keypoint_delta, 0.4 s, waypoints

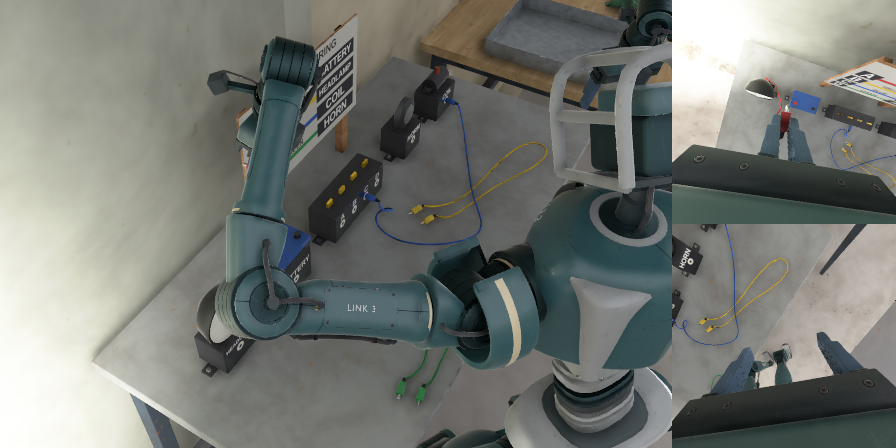R 525 813 1089, -5 98 21, 97 0 25, 88. L -120 699 770, -28 95 14, 46 0 89, 11. Base. Camera 1133, 0 73 68, 100 0 0

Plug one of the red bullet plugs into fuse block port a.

R500500500 L538513475507500497511500521 B500500500
